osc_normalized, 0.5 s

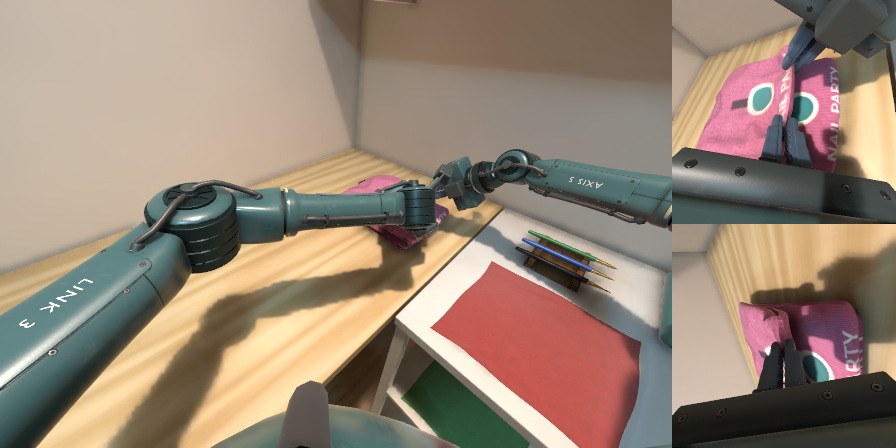R 641 -304 861, 63 44 -65, -50 -41 -76, 5. L 573 -225 864, 76 -32 -57, -64 -51 -57, 6. Base. Camera 115 -8 1201, 78 -7 -63, -9 -100 0

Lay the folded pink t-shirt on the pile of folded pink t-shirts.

[-0.146, -0.111, -0.058, 0.000, 0.000, 0.000, 1.00, -0.141, -0.111, -0.051, -0.048, 0.078, 0.000, 0.88, 0.000, 0.000, 0.000]
